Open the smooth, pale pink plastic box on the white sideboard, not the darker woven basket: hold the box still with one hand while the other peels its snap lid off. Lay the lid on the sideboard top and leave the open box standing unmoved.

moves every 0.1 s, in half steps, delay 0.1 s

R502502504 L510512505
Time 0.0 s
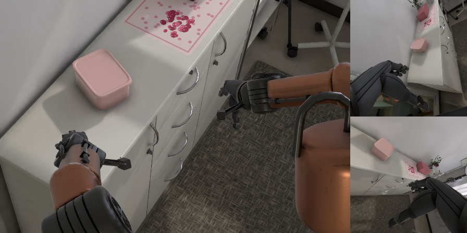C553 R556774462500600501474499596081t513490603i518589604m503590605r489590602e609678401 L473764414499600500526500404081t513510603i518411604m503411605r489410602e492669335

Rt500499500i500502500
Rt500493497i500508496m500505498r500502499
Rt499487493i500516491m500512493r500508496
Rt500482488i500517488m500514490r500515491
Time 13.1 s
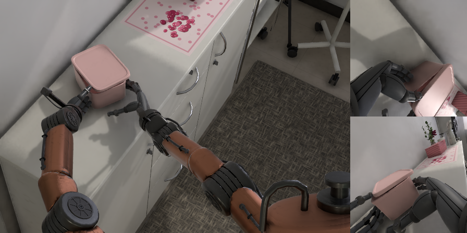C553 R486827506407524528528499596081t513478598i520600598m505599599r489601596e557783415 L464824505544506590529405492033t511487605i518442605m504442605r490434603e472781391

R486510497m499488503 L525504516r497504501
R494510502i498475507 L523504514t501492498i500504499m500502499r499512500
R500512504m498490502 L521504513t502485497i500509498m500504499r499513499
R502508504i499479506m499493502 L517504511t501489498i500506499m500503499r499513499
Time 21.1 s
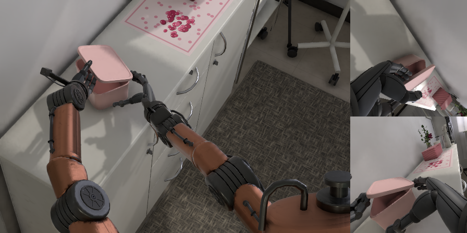C553 R490822510408525531532501595081t513478598i518599598m503600599r489601596e559778415 L466804510530499595515401495042t513488604i517433605m504434605r489431603e478771393

Ri504486505 L504510506498496474500r501502499
L505514510496502472500m498490501r501503499
L507512512496502472500r500504499
Ri503488504 L511512511494502478500m498489501
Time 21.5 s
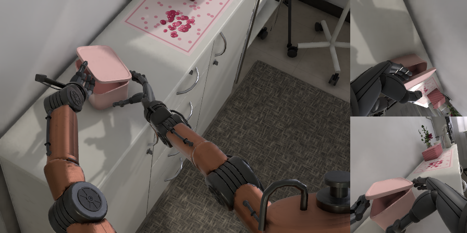C553 R490822510408525531532501595081t513478598i519598599m503600599r489601596e559778415 L464805510524497597497400497042t513488604i517433605m503434605r490430602e477775393

L515510513497502486500m498488502r500504500
Ri502489504 L519508517497502492500
L523508516m498487502r500505500
L525510518m498486502
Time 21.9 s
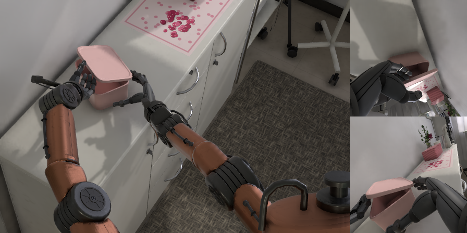C553 R490822510408525531533501595081t513478598i518600598m503600599r489601596e559778415 L465805511523497597490401499041t513488604i517433605m503436605r490431602e479777396

L525510518498502500500m498485502
L523510516498502502500m498484502
Ri504484507 L521508513498502500500m497483502r499504500
Ri504483507 Lm497482502
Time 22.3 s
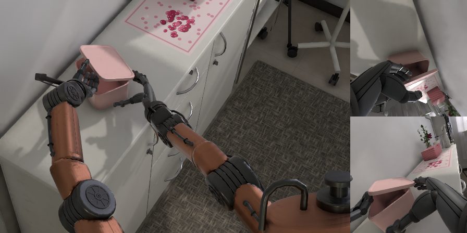C553 R490822510408525532533501594081t513478598i517603596m503600599r489601596e559778415 L467805512523498597491400500041t513488604i517433605m504436604r490432602e481777396

Ri505482508 L517510511r499505500
Ri505481508 Lm497481502
R488496499i505480508 L517510511498498496500m497480502
R504506506i500501500 L498506504500488496500m501503500r500499500
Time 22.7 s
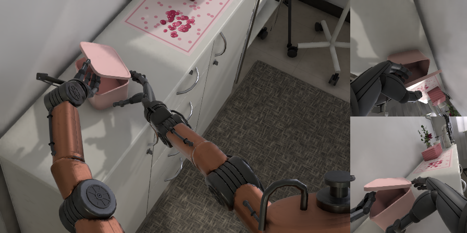C553 R488821510408524531532501595081t513478597i520592601m503600599r489601596e559778415 L469806512524498597491400501047t513488604i517433605m502424607r489435602e481777397

R511508507i497511496 L494504498500482494500m502512499r500497500
R513508509i497513495 L492504497497478492500m502513499r500496500
R513508511i498508496 L494504498497478490500m501508499
R511508511i499504498 L496506498499478488500
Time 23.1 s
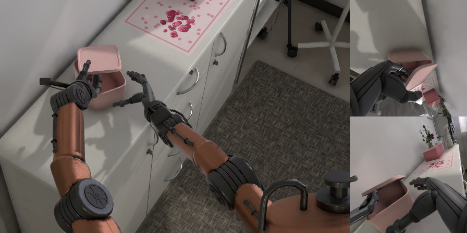C553 R490822510408524530531500595081t513478598i518597599m503600599r489601596e560778416 L467806511510498599486401500044t513488604i517433605m503430606r489433602e479771394

R507506508 L496508498499480486500
R504506506 L498506500499482484500
L498506504499488484500e487486485
L498506504499496486500
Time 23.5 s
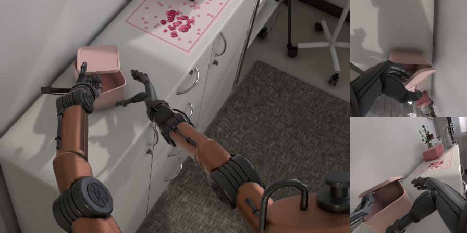C553 R491822511408524530531500595081t513478598i518600598m503600599r489601596e561779417 L466807510496498600475403497043t513488604i517433605m503433606r489432602e480767393

L498504504501500492500
L498504504500500496500
L502504506
hold
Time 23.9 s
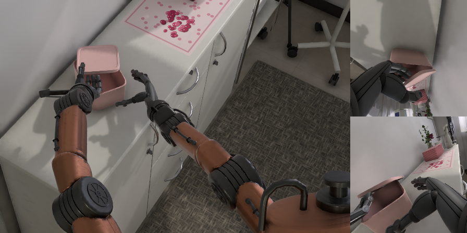C553 R491822511408524530531500595081t513478598i518600598m503600599r489601596e561779417 L465807510495498600470405497043t513488604i517433605m503433606r489432602e480768393

hold
R504494502494502506500t499497498i500506496m500506496r500506496e481480481
R508486501489504513500t500490491i500510492m500511492r500510492
R510476499483506519500r500508494
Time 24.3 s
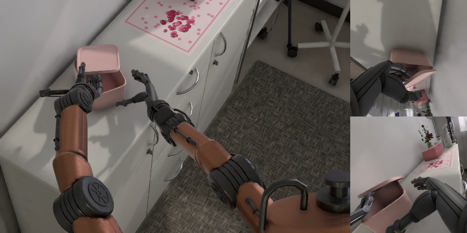C553 R492822511407523530531502595081t513478597i518601597m503601598r489602595e560778416 L466807510495499600470405497043t513488604i517433605m503433606r489432602e480768393

R512476499478508526500r500505495
R512470497476508528500i500502498
R512472497476508528500
R510472497476510528500
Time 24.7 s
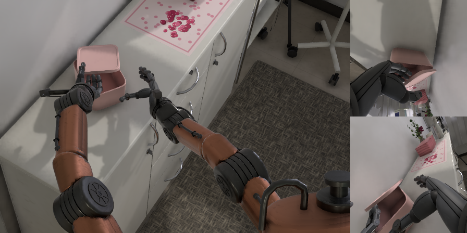C553 R494814510406509533535524591081t513469589i518610590m503611591r489611588e565768417 L466807510495499600470405497043t513488604i517433605m503433606r489432602e480768393

R508476497476510528500
R504476498476508528500
R506476498476508528500
R506476496476508528500
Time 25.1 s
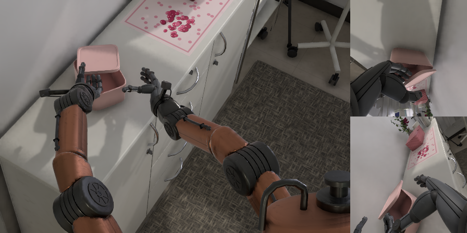C553 R495808509408498539534545583081t513468589i518610590m503611591r489611587e567763417 L466807510495499600470405497043t513488604i517433605m503433606r489432602e480768393

R506478496476508528500
R504480498476508528500
R502480498476508528500
R500484498476510528500e486476479
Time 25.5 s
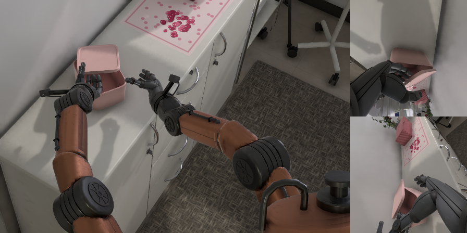C553 R496801508413485547526567569081t513468589i518610590m503611591r489611587e573757417 L466807510495499600470405497043t513488604i517433605m503433606r489432602e480768393

R498490498476510528500e482482479
R494494498478508528500e483486483
R494496500478508528500
R492496501476508528500
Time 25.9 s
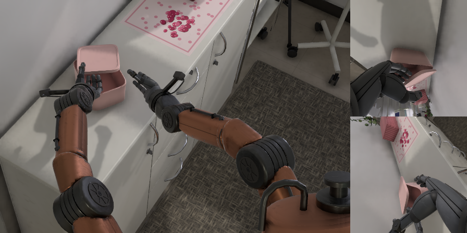C553 R495798507420477555516581557081t513468589i518610590m503611591r489611587e573755416 L466807510495499600470405497043t513488604i517433605m503433606r489432602e480768393

R492498501476508528500
R492498503476508528500
R490498505476508528500
R486500505476508526500
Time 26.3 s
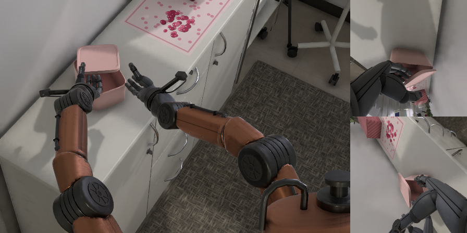C553 R493796507429472565500591541081t513468589i518610590m503611591r489611587e574755417 L466807510495499600470405497043t513488604i517433605m503433606r489432602e480768393

R486502507478510526500
R489504509481508521500
R491504509487504515500
R496504504493502509500
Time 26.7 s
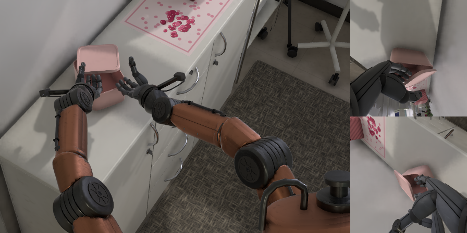C553 R490795508440470574484595525081t513468589i518610590m503611591r489611587e572758417 L466807510495499600470405497043t513488604i517433605m503433606r489432602e480768393

R500504502
hold
hold
hold
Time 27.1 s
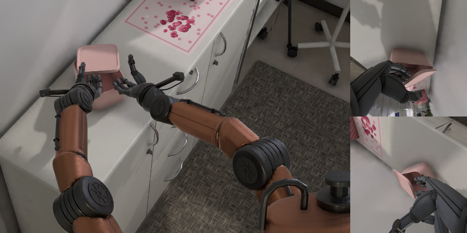C553 R490795509441471575482596523081t513468589i518610590m503611591r489611587e571758417 L466807510495499600470405497043t513488604i517433605m503433606r489432602e480768393

hold
R504508502
hold
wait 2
R495510510494500496500
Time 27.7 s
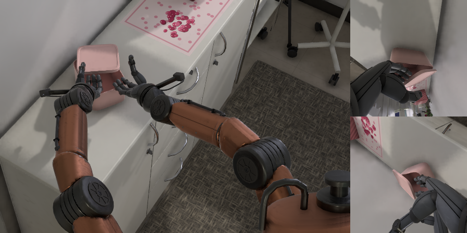C553 R490795509441471575482596523081t513468589i518610590m503611591r489611587e572758417 L466807510495499600470405497043t513488604i517433605m503433606r489432602e480768393

R485512519492500495500
R480510522492500495500
R481508517
R483504511502500502500
